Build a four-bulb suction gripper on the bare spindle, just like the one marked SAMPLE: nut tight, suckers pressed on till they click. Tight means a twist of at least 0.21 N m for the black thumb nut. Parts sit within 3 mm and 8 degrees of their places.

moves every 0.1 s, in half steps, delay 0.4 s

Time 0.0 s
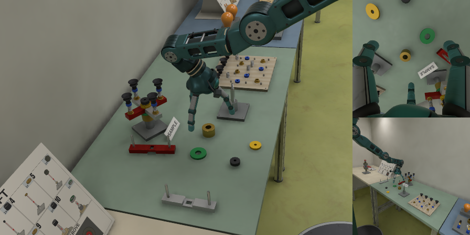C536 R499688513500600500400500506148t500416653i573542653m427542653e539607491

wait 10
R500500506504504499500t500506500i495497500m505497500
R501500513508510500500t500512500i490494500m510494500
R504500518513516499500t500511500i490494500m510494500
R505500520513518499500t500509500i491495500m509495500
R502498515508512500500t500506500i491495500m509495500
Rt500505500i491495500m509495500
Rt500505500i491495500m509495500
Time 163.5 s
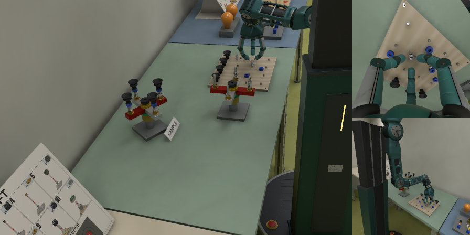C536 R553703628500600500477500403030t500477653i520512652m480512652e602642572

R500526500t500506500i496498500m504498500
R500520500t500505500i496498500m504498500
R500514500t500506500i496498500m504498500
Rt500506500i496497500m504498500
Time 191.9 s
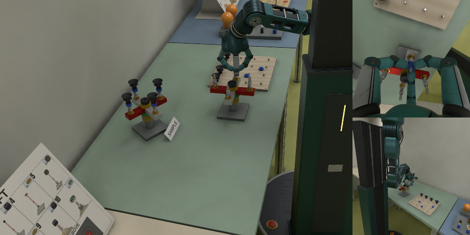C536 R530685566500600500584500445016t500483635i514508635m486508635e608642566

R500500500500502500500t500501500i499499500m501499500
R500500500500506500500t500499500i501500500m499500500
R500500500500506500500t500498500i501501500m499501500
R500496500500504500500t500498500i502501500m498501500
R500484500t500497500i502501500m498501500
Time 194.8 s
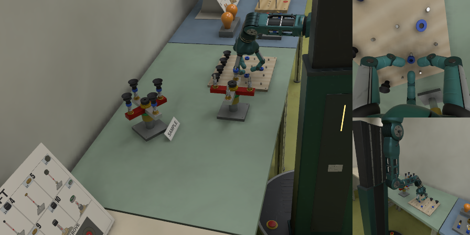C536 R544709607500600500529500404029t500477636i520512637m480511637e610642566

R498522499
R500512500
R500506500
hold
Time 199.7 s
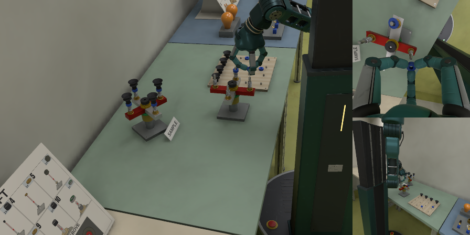C536 R540674547500600500588500453015t500484635i514508635m486508635e609642565

R500520500i497497498m503497498
R500514500i497497498m503497498
R500512500i497497498m503497498
R500510500i497497498m503497498
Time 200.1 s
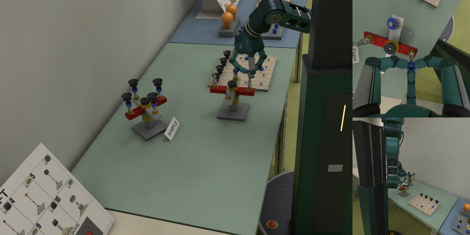C536 R539678547500600500588500453015t500484635i514508635m486508635e610642566

R500506500i497497498m503497498
Ri497497498m503497498
Ri497497498m503497498
Ri497497498m503497498
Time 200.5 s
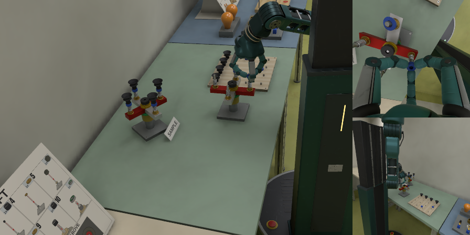C536 R539681547500600500588500453015t500484635i514508635m486508635e611642566

R500502500i497497498m503497498
R500508500i497497498m503496498
R500514500i497497498m503496498
R500514500i497497498m503496498
R500512500i497497498m503496498
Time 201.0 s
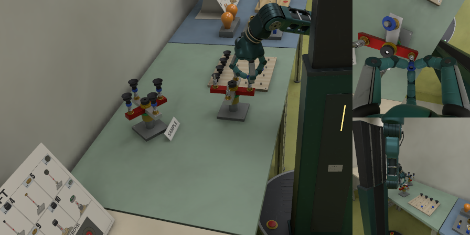C536 R539682547500600500588500453015t500484635i514508635m486508635e612642566

Ri497497498m503496498
Ri497497498m503496498
Ri497497498m503496498
Ri497497498m503496498
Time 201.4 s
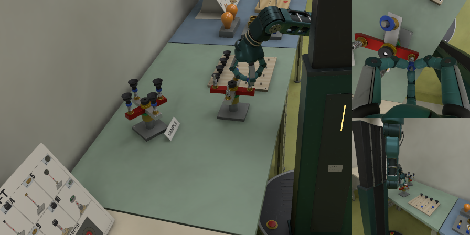C536 R539685547500600500588500453015t500484635i514508635m486508635e612642567

Ri498497499m502497499
R500500500500502500500t500501500i499499500m501499500
R500500500500506500500t500499500i501500500m499500500
R500500500500506500500t500498500
R500496500500504500500i502501499m498501499
R500482500t500497500i502501500m498501500
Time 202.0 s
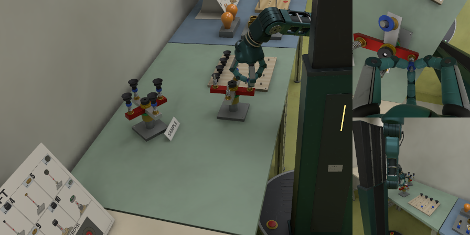C536 R539685547500600500588500453015t500484635i514508636m486508636e612642567

R499468504500502500500t500496500i504502500m495503500
R501458519500508500500t500496500
R502458540500516500500i503502501
R506478570500526500500t500498501
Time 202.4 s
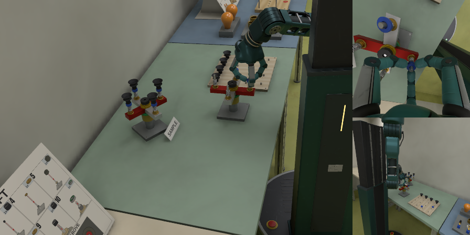C536 R539685547500600500586500450019t500482636i515509636m485509636e612642567

R508502595500536500500
R514518605500538500500
R518524604501538498500
R520526603502536499500m500500501
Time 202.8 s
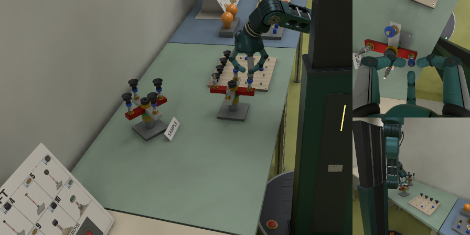C536 R540677551500600500583500444028t500478636i519511636m480511636e611642566

R523530601502536501500
R527534600502534501500
R532536597502534501500
R535540594504534501500
